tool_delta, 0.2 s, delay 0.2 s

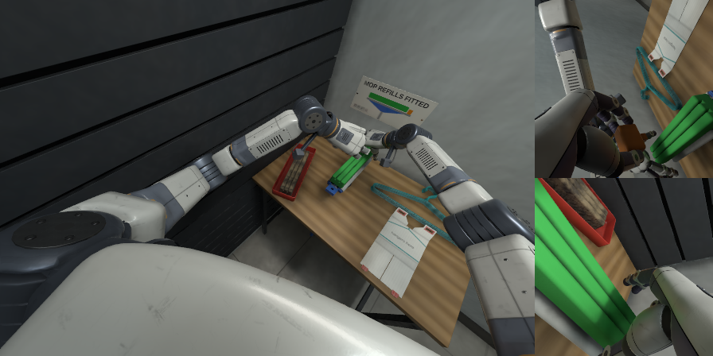R 420 560 546, 28 91 30, -73 0 68, 96, tips 18 -5 125, 25 108 123, 4 106 125, -10 40 66, -22 39 60. L 264 412 418, 46 69 56, -76 -2 65, 33, tips 20 -25 126, 26 -73 126, 3 -72 124, -10 -40 66, -22 -39 60. Base. Camera 708, 0 81 59, 100 0 0

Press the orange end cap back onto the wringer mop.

R487468468500500500500t498494498i499498501m501501500r500500500l500500500 L585488535505514510485t504452478i497523493m501521492r500500500l500500500 B500500500
